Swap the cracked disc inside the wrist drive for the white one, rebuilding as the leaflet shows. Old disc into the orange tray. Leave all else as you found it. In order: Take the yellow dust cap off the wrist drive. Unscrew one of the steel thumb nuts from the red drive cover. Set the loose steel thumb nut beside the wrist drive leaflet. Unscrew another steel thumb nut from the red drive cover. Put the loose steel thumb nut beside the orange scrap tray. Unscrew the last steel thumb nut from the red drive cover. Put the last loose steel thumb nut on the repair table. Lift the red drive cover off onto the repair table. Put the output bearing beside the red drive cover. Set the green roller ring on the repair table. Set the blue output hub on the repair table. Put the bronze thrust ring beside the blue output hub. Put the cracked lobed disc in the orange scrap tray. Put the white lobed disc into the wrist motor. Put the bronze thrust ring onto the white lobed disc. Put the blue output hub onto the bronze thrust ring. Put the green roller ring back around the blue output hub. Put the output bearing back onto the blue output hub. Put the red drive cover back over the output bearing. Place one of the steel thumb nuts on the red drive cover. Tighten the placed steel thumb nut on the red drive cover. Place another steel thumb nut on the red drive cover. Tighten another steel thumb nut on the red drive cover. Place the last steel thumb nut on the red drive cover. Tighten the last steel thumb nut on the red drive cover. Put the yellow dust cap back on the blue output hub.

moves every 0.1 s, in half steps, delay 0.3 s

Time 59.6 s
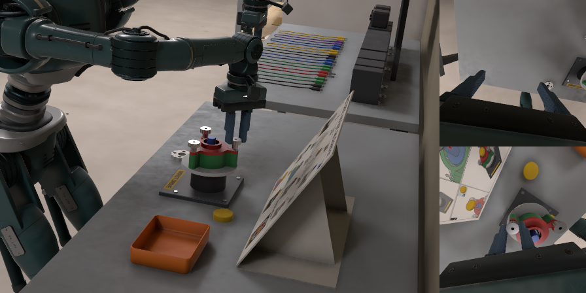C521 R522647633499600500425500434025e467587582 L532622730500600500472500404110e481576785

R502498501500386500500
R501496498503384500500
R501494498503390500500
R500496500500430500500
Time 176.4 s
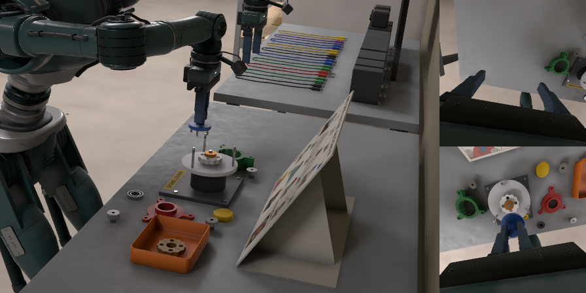C521 R505637638499600500474500403019e463580575 L532622730500600500472500404110e481576785

hold
hold
R500518500
R500536500
R500544500e503516502
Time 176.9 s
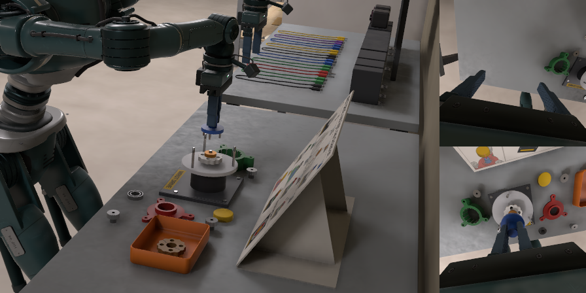C521 R508638637500600500474500403019e464580576 L532622730500600500472500404110e481576785

R502538501e502510501
R501530498
R500526500
R500522500500502500500
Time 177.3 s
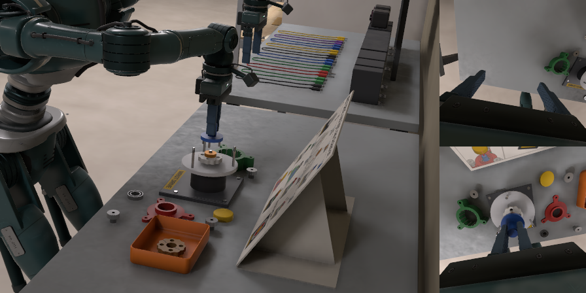C521 R508646637500600500474500403019e464584577 L532622730500600500472500404110e481576785

R500520500
hold
R500504500
hold
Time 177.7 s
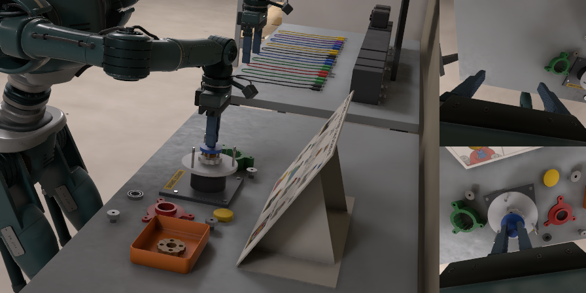C521 R509651637500600500473500404019e465586577 L532622730500600500472500404110e481576785

hold
R500502500500500500515
R500502500500500500513
hold
hold
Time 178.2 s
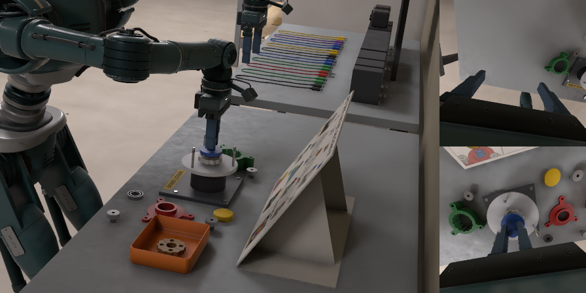C521 R509652637500600500473500404019e465586577 L532622730500600500472500404110e481576785

R500490500
R500472500
R502456504500500500540
R505446513500500500540
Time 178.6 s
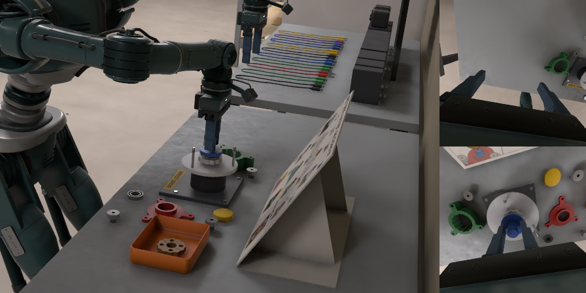C521 R509652637500600500473500404032e465586577 L532622730500600500472500404110e481576785

R512452535500500500540
R521472564500500500540
R527492583500498500540
R532498594500498500532
